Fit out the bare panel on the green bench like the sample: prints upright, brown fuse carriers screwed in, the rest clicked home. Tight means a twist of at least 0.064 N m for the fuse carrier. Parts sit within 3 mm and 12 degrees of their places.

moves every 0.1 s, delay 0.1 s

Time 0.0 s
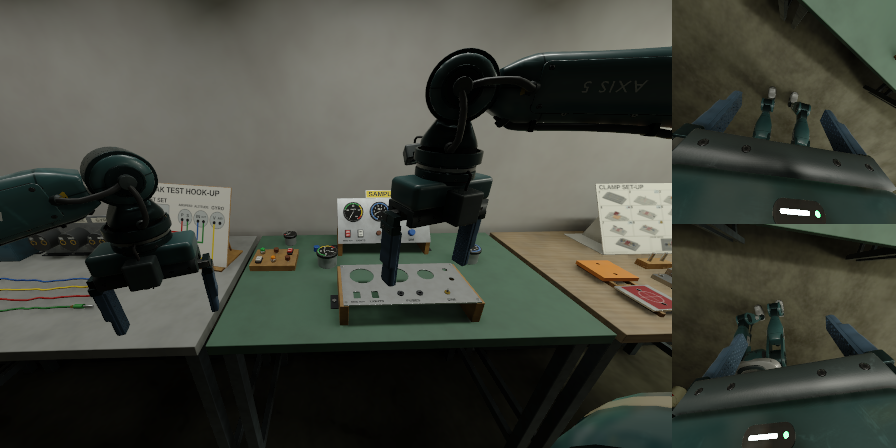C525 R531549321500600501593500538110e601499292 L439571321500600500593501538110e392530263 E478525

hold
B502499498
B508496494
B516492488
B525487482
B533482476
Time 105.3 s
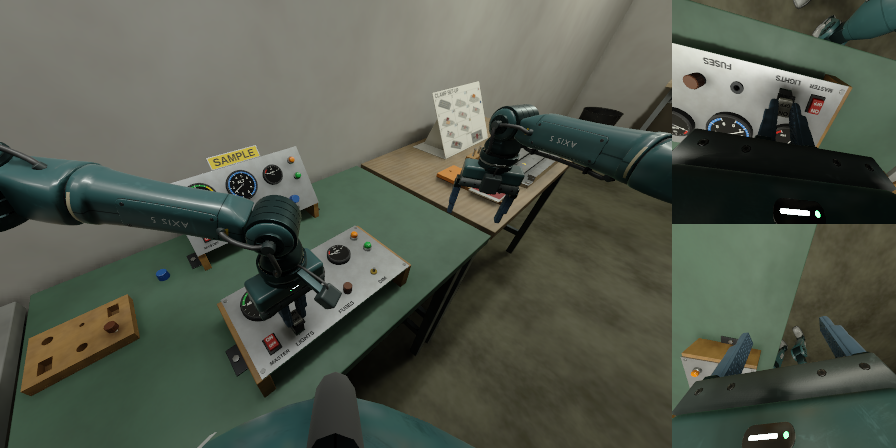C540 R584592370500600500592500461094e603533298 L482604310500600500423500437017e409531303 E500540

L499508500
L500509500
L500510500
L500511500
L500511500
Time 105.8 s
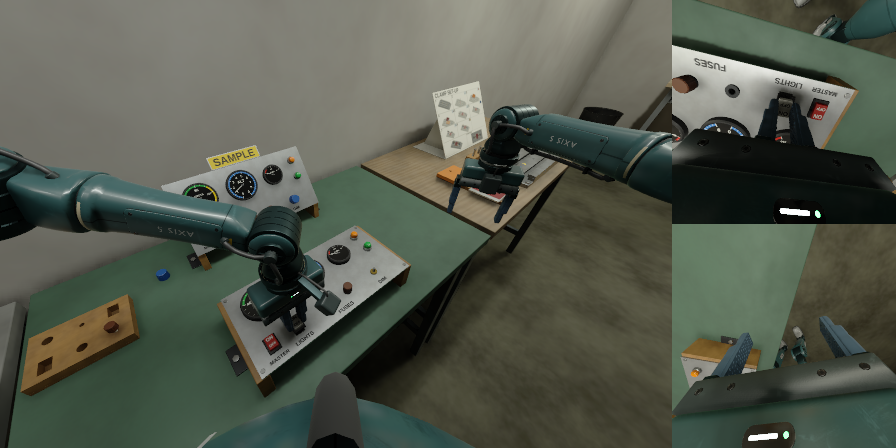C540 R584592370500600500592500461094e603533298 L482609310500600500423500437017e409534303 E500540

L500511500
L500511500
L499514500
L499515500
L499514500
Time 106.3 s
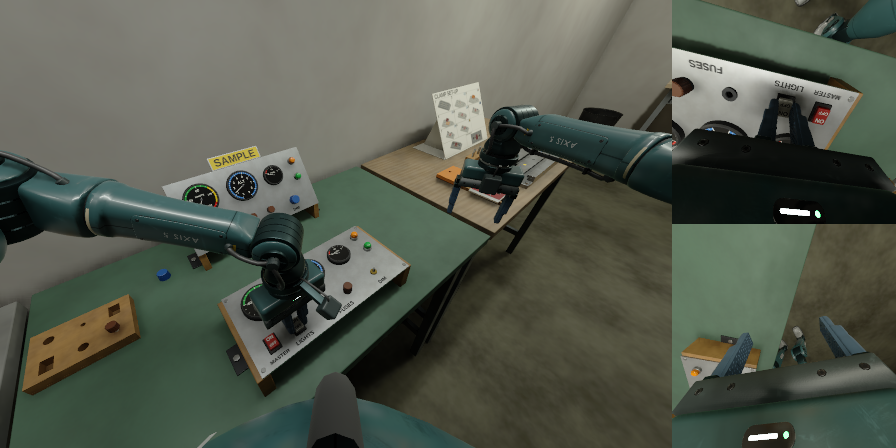C540 R584592370500600500592500461094e603533298 L482611311500600501422500437017e410536305 E500540

L499507500
L499500500
L499498500
hold
hold
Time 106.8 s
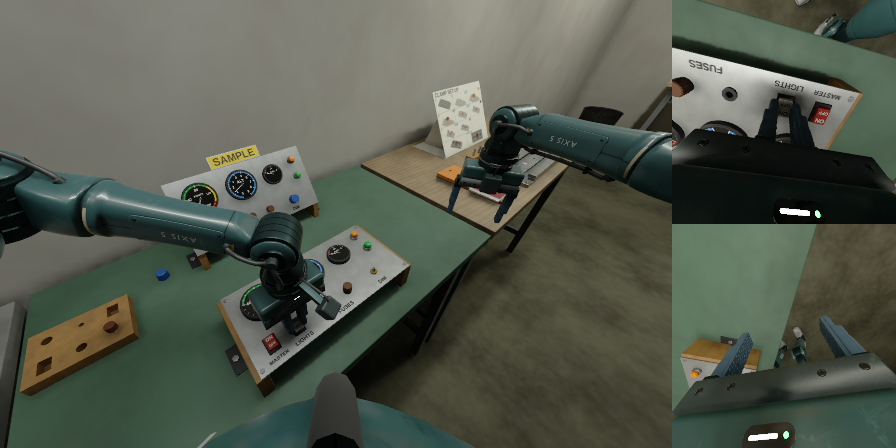C540 R584592370500600500592500461094e602533298 L482611310500600501422500437017e409535304 E500540

hold
L500500500500500500500
hold
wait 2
L500500500500500500514
hold
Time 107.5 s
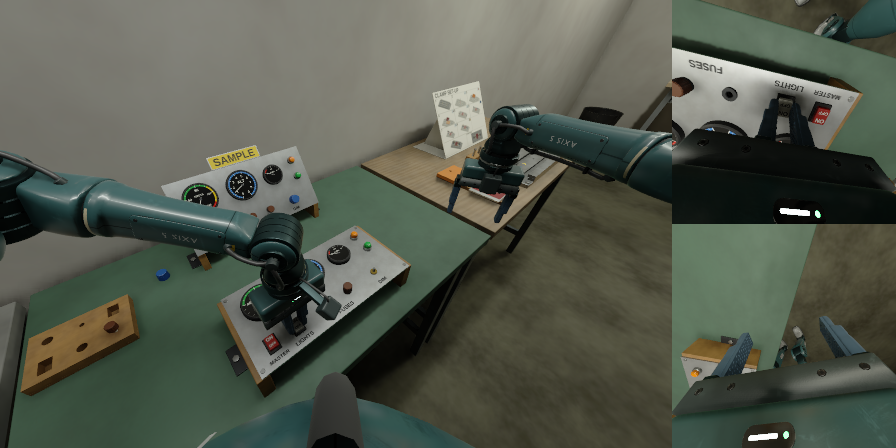C540 R584592370500600500592500461094e603533298 L482611310500600501422500437017e410535304 E500540

hold
hold
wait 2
L499493500
L497486501499500499500
L487483506
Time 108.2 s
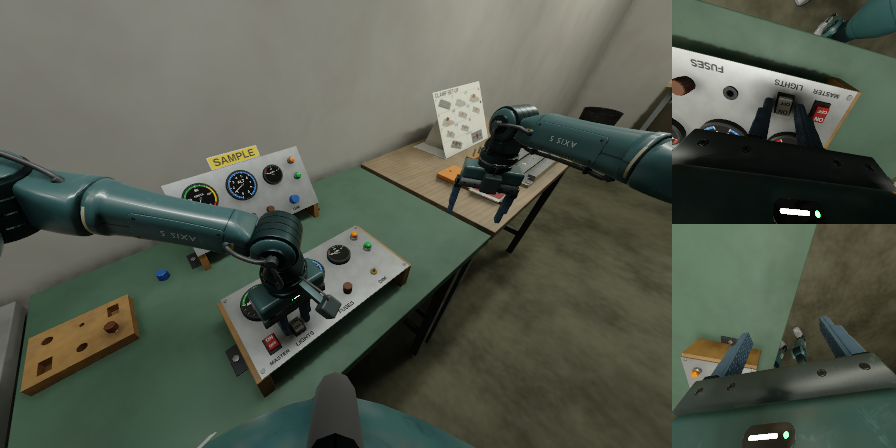C540 R584592370500600500592500461094e603533298 L482609310500600501422500437031e409535304 E500540

L473484513500499500511
L457489520
L446496525500499500500
L441502527
L440504528500499500500
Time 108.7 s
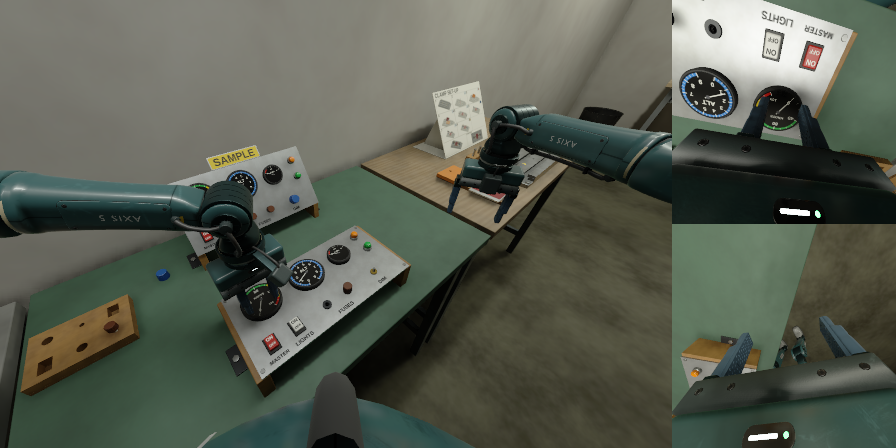C540 R584592370500600500592500461094e603533298 L463603319501600500423501436042e395533294 E500540

L440506528500498501500e474502473
L440508528
L440509528500499501500
L440511528
L440511527500499500500
